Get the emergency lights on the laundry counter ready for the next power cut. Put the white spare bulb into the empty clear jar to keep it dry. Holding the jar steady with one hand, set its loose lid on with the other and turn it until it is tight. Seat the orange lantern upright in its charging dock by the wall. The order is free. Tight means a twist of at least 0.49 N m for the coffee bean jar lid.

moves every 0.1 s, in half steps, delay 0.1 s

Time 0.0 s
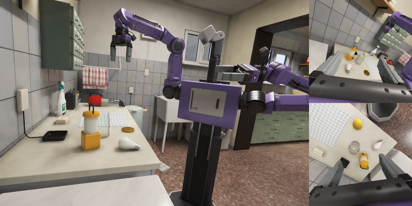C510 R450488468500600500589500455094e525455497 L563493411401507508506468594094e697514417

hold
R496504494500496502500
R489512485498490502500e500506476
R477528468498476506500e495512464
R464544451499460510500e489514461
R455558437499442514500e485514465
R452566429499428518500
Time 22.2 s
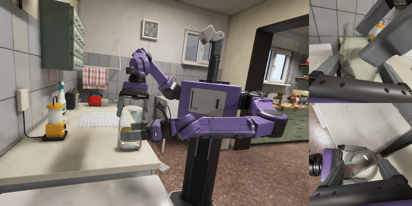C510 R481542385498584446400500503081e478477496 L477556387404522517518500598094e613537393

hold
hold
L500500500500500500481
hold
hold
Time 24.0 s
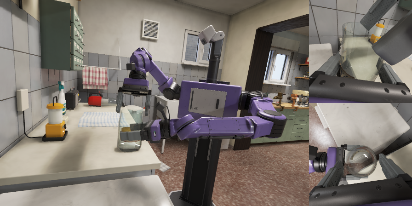C510 R481537388499584446400500503094e478476499 L476556387404522517518500598089e612537393

R488454549504512498462e484506547
R478476554508526495500e497494540
R474510558513544491500
R479542562519560487500
R487568567521574486500
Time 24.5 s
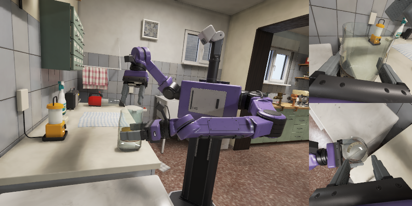C510 R477532399493587451402504521056e476476509 L476556387404522517518500598089e612537393

R501582570519582489500
R514588575517588491500
R526588576516590495500
R534590578512590497500
R542592579508590501500
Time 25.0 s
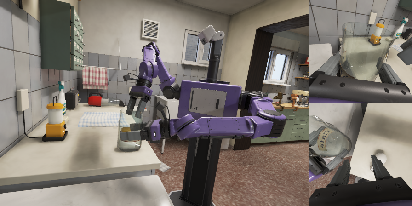C510 R479550415476593473434505575056e489465507 L476556387404522517518500598089e612537393

R544590579506584506500
R544584573505578508500
R537568559503564508500
R529550542500546506500
R518530527500528504500
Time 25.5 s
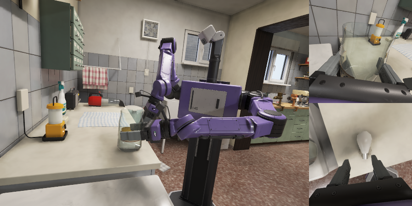C510 R488568430462592495487500599056e514458493 L477556387404522517518500598089e612537393

hold
hold
hold
hold
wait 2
R500504500
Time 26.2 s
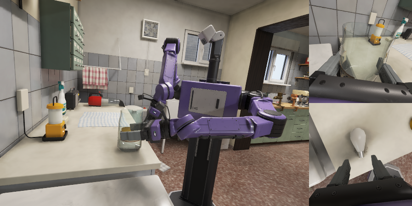C510 R490571432461592498495500600056e520458489 L477556387404522517518500598089e612537393

R500512500
R500524500
R498536500
R496548500
R494556500
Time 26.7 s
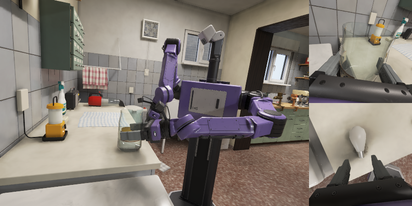C510 R490576432461592498495500600056e520459486 L477556387404522517518500598089e612537393

R494558500
R492556501
R490550501
R488546501
R486538501
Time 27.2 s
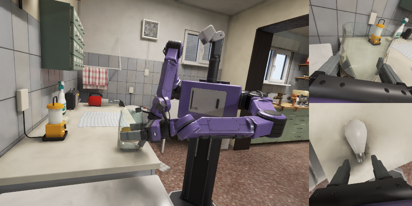C510 R488588432461592499495499600056e522465475 L477556387404522517518500598089e612537393

R488532501
R490522501
R494514500
R496506500
hold
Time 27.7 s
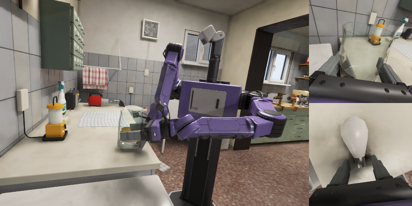C510 R485594432461592498495500600056e522469470 L477556387404522517518500598089e612537393

hold
hold
R502500500500500500495
hold
R502500500500500500495
hold
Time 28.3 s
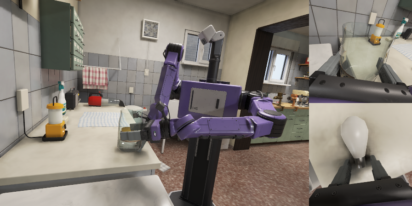C510 R485594432461592498495500600051e522469469 L477556387404522517518500598089e612537393

R500498500500500500495
hold
R500498500500500500495
hold
R500500502500500500495
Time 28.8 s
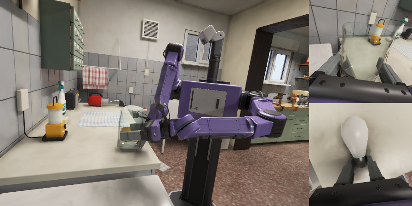C510 R485594432461592498495500600036e522469469 L477556387404522517518500598089e612537393

hold
R500500502500500500495
hold
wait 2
R500490500
R502478500
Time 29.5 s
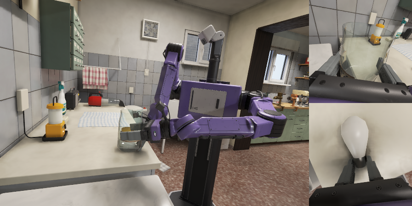C510 R485594432461592498495500600032e522469469 L477556387404522517518500598089e612537393

R504454500500498498500
R508434497500496496500
R517412493497486490500
R531398488497476484500 L502496502498500500500
R545388481496464474500 L502496500492502501500
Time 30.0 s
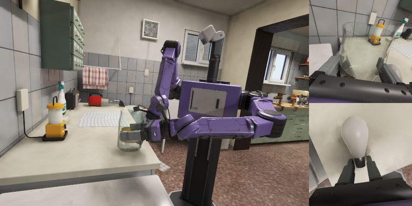C510 R486583431463593497492500600032e518463479 L477556387404522517518500598089e612537393

R554384478498454468500 L504494498484504503500
R554382478497448464500 L508494493472508506500
R549382480499444462500 L509492489463510509500
R537386485503444460500e390550577 L509492489455512511500
R525390492507442459500e386570551 L507490489451514512500
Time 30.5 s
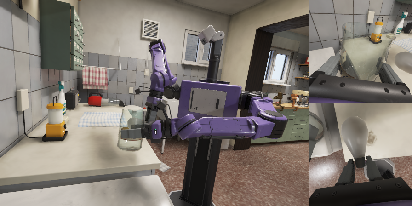C510 R497558427488598486461508592032e496461506 L478555386404522518521515597089e613538393

R508398501511442459500e390584526 L503490492451514514500
R489408509513442461500e414574507 L499488492451514514500
R471422516515446465500e445554492 L492488497453514516500
R463436519516452469500 L488488501453516516500
R467456517512462477500 L482488503453516518500
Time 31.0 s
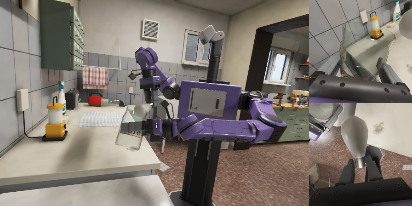C510 R498536427522597495429519568032e476475513 L478553384404519520527551582089e612543394

R475472512509474485500 L477488508451514520500
R486488507505486492500 L467488513451514520500
L461488515452514522500
L459488517455512519500
L461490517461512519500
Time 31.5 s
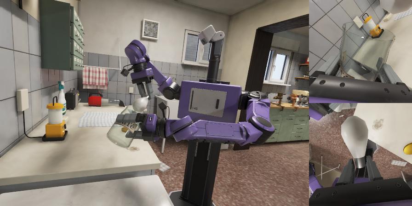C510 R493530430533594507420524555032e474478510 L472551386404513525526580554089e604547399

L469494514471508514500
L479496510481506509500
hold
L496496502
hold
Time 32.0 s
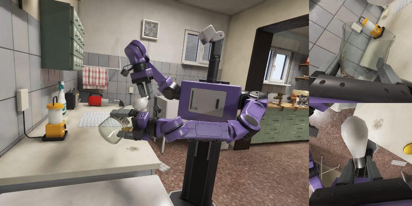C510 R493530430533594507420524555032e474478510 L465550389405510529520592535089e596547405

hold
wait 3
R502498502
hold
hold
hold
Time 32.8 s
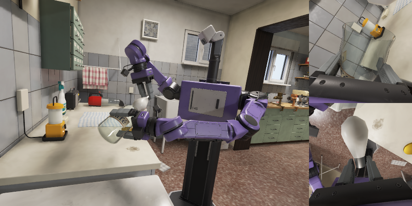C510 R493530430533594507420524555032e474478510 L465549389405510529520592534089e595546405

R498502496
R495504488500498500500
R488510477
R483516465
R476522454
R472526446
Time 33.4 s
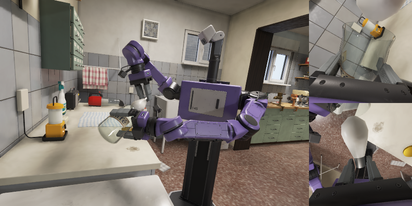C510 R491532426533594507420524555032e474478507 L465549389405510529520592534089e595546405

R472528446
R474528450
R477526456
R479524461
R484522469
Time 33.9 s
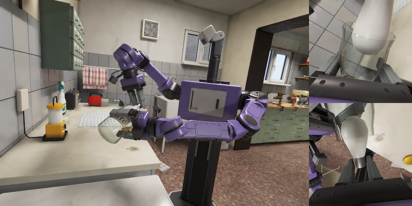C510 R485538414533594507420524555032e475481495 L465550389405510529520592535089e595546405

R486520475
R491514481498500500500
R493508486
R498504494
hold
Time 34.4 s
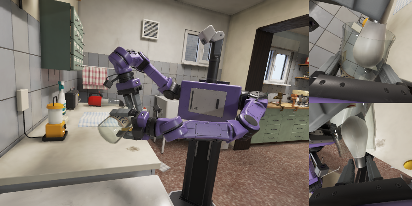C510 R482542409533594507420524554032e475484489 L465550389405510529520592535089e595546405

hold
R502498500500500500521
hold
hold
hold
R500498502
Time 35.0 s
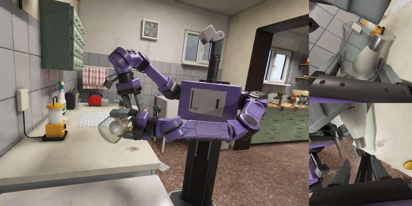C510 R482542409533594507420525554053e475484489 L465550389405510529520592534089e595546405

R498490504
R496478506
R495456512
R491438519
R486428527 L502498502
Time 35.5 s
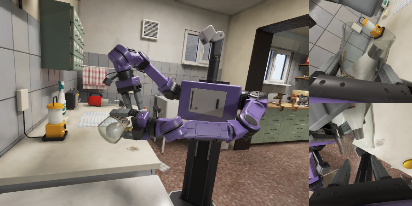C510 R481539410533594507420525554053e475483490 L465550389405510529520592535089e595546405

R475434536500500502540 L504500502502500500500
R458462549500502504500 L506504506510498495500
R441494563501504508500 L511508507519496491500e523498484
R428530578501504510500 L515512513529492486500
R421554590501504510500 L519514517537490483500
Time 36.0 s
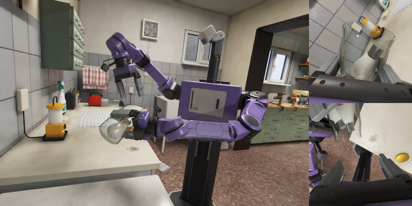C510 R474528419531595506420523555093e475480498 L466550389405511528522589539089e597547404

R421572600501506512500 L522518524543490481500
R428576606499506514500 L522520530545490481500
R438578609499506516500e461568615 L521522537547488480500
R450580612499506516500e459602619 L517524543547488480500
R465582617499508514500e459652619 L514524549547488482500
